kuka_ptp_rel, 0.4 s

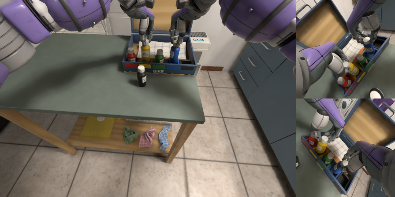R joints 117 25 -70 75 64 -72 26, 678 -60 144, 0 0 -100, 92 38 0, 18, tips 16 28 124, 22 61 126, 5 61 125, -13 54 122. L joints 121 26 -76 75 68 -69 28, 677 57 144, 0 0 -100, -93 37 0, 18, tips 15 -30 124, 21 -63 125, 4 -63 126, -12 -58 121. Torso joints 324. Base. Head 5 52. Camera 189 6 397, 61 5 -79, 9 -100 0

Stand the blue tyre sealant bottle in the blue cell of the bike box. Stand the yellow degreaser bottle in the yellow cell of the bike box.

R: PTP_REL {A1 -1.34, A2 0.18, A3 -0.25, A4 0.28, A5 -0.92, A6 1.11, A7 0.21}
R: GRIP(3.1)
L: PTP_REL {A1 -0.51, A2 0.31, A3 -1.58, A4 0.32, A5 -0.20, A6 1.75, A7 0.67}
L: GRIP(3.2)
